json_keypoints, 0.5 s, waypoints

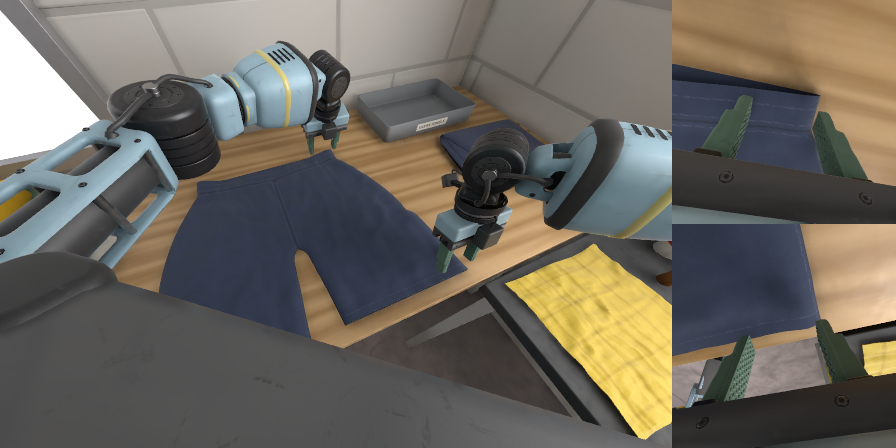R 451 -160 847, -21 -15 -97, 60 -80 0, 58. L 725 199 848, 21 16 -97, 60 -80 -1, 58. Base. Head 15 55. Camera 200 19 1250, 55 15 -82, 26 -97 0
{"right": {"points": [475.8, -141.7, 962.9, 427.2, -129.0, 847.2, 473.9, -191.5, 847.0]}, "left": {"points": [700.6, 179.6, 963.3, 748.8, 167.7, 847.3, 701.9, 230.1, 847.7]}, "base": [0.0, 0.0, 0.000], "head": [0.261, 0.961]}

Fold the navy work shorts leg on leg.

{"right": {"points": [476.3, -140.7, 944.7, 428.2, -127.9, 828.7, 474.8, -190.5, 828.7]}, "left": {"points": [700.2, 179.8, 945.6, 748.3, 168.0, 829.5, 701.4, 230.4, 830.0]}, "head": [0.259, 0.961]}
